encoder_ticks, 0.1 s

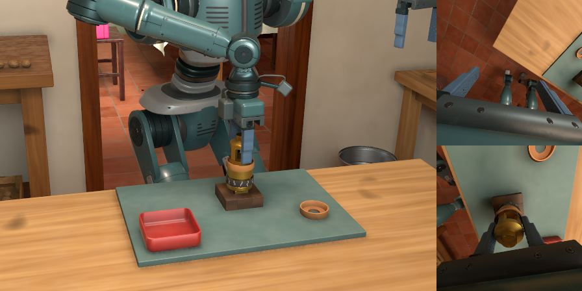R joints 110 49 -119 104 -81 73 156, 458 -239 121, 1 0 -100, 96 -27 1, 47. L joints 121 36 -106 80 -67 97 -138, 511 210 312, 0 0 -100, 0 -100 0, 110. Torso joints 372. Base. Camera 1346 -964 605, -74 56 -38, 59 81 3
3297,2604,691,3235,1127,2877,3827,47,3419,2458,843,2960,1291,3150,479,110,372,0,0,2048

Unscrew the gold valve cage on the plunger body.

3297,2603,691,3235,1125,2878,3768,33,3419,2458,843,2959,1291,3150,479,110,372,0,0,2048
